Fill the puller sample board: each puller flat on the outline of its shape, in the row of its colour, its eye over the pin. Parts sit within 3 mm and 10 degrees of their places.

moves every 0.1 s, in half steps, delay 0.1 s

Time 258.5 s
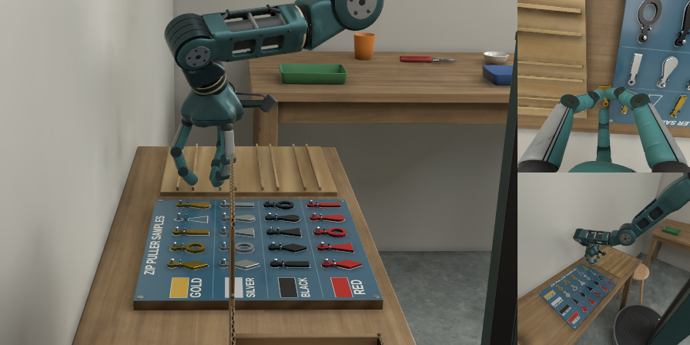C519 R481614573500600500461500408016t500494653i510506653m474515652e534543582

Rm504498500
Rm504498500
Rt500501499m504498500
Rm504498500
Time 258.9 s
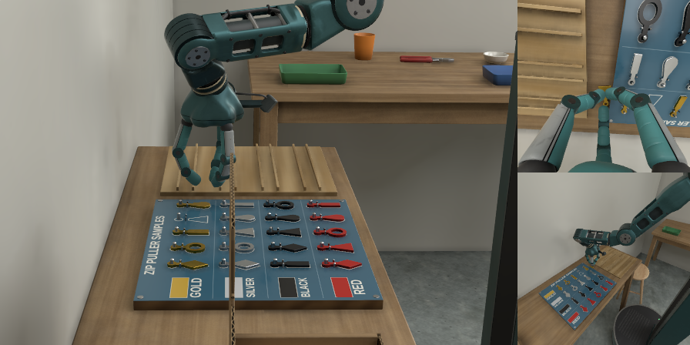C519 R481614573500600500461500408012t500494653i510506653m478513652e534543582

Rt500502500i499499500m504498500
Rm504498500
Rm504498500
Rt500498499i496498498m497501499
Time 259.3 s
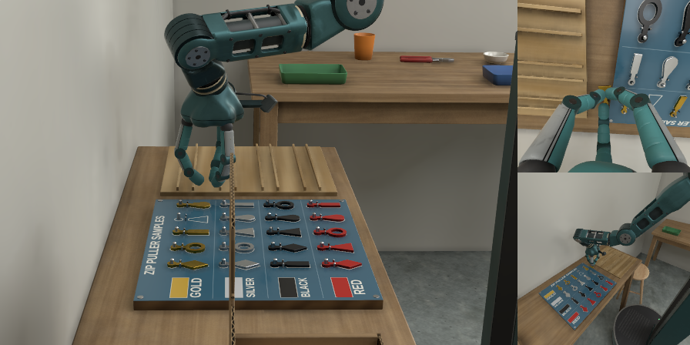C519 R481614573500600500461500408008t500495653i510506653m482510652e534543582

Rm495503501
Rt500499499i496498498
Rt500501499m494503502
Rm495503501
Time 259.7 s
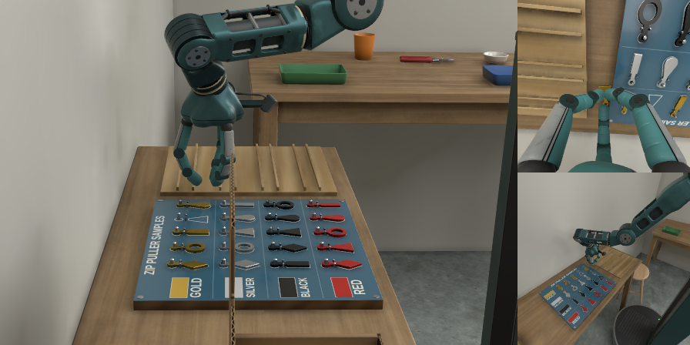C519 R481614573500600500461500408012t500493652i508505652m477513653e534543582

Rm495503501
Rm495503501
Rm495503500
hold
